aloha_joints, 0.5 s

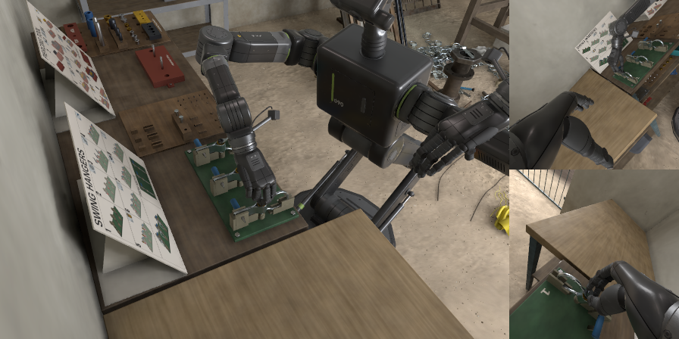R joints 114 19 -98 85 115 -53 -20, 520 60 80, 0 -1 -100, 17 99 -1, 2, tips 13 39 124, 25 59 126, 6 53 123, -10 40 59, -21 39 54. L joints 127 80 -54 108 115 -109 12, 326 366 312, 0 0 -100, -87 49 0, 96, tips 15 12 123, 21 -106 124, 4 -106 125, -13 -107 122, -28 -104 102. Torso joints 170. Base. Camera 999 546 861, -48 -52 -71, -75 67 2
[2.223, 1.400, -0.947, 1.888, 1.999, -1.902, 0.208, 1.00, 0.015, 0.012, 0.123, 0.021, -0.106, 0.124, 0.004, -0.106, 0.125, -0.013, -0.107, 0.122, -0.028, -0.104, 0.102, 1.995, 0.328, -1.714, 1.478, 2.010, -0.920, -0.346, 0.02, 0.013, 0.039, 0.124, 0.025, 0.059, 0.126, 0.006, 0.053, 0.123, -0.010, 0.040, 0.059, -0.021, 0.039, 0.054, 0.170, 0.000, 0.000, 0.000]

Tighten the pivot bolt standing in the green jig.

[2.219, 1.401, -0.949, 1.889, 1.996, -1.898, 0.206, 1.00, 0.015, 0.012, 0.123, 0.021, -0.106, 0.124, 0.004, -0.106, 0.125, -0.013, -0.107, 0.122, -0.028, -0.104, 0.102, 2.318, 0.222, -2.056, 1.731, 1.530, -0.746, 0.997, 0.00, 0.018, 0.053, 0.120, 0.022, 0.049, 0.122, 0.006, 0.052, 0.123, -0.010, 0.041, 0.057, -0.021, 0.040, 0.052, 0.171, 0.000, 0.000, 0.000]
